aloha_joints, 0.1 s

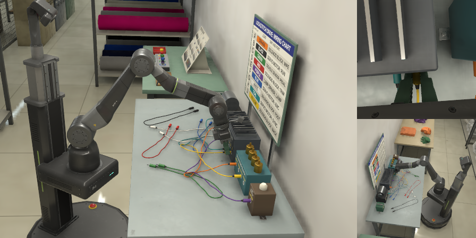R joints -29 46 63 1 55 -4, 668 264 54, 24 15 -96, 54 -84 0, 12. Torso joints 296. Base. Camera 1138 -1179 921, -40 81 -43, 88 47 5
[-0.504, 0.796, 1.103, 0.017, 0.958, -0.069, 0.11, 0.296, 0.000, 0.000, 0.000]

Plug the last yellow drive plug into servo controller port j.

[-0.505, 0.813, 1.076, 0.017, 0.953, -0.068, 0.00, 0.296, 0.000, 0.000, 0.000]
